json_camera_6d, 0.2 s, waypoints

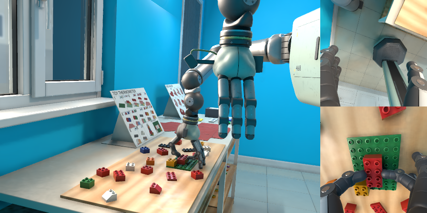R 92 206 1152, -16 97 17, 92 21 -33, 25, tips 0 -22 130, 23 78 145, 0 21 130, -23 77 145. L 136 31 575, -5 99 12, 6 -12 99, 126, tips 0 76 145, 23 -74 147, 0 -74 147, -23 -74 147. Base. Camera 373, 5 -99 -12
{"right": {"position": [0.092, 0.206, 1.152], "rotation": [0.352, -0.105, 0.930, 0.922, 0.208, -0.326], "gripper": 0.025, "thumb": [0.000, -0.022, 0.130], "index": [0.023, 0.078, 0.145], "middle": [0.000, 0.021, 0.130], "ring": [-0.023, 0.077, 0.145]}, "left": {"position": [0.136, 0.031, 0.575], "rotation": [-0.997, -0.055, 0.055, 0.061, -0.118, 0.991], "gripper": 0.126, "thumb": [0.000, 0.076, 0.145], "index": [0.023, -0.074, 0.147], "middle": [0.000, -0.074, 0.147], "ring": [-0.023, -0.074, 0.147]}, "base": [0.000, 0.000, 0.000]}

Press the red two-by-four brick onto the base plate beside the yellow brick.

{"right": {"position": [0.092, 0.219, 1.154], "rotation": [0.351, -0.104, 0.930, 0.923, 0.206, -0.325], "gripper": 0.010, "thumb": [0.000, -0.002, 0.116], "index": [0.023, 0.079, 0.144], "middle": [0.000, -0.008, 0.113], "ring": [-0.023, 0.077, 0.145]}, "left": {"position": [0.137, 0.031, 0.574], "rotation": [-0.997, -0.056, 0.055, 0.061, -0.118, 0.991], "gripper": 0.126, "thumb": [0.000, 0.076, 0.145], "index": [0.023, -0.074, 0.147], "middle": [0.000, -0.074, 0.147], "ring": [-0.023, -0.074, 0.147]}, "base": [0.000, 0.000, 0.000]}
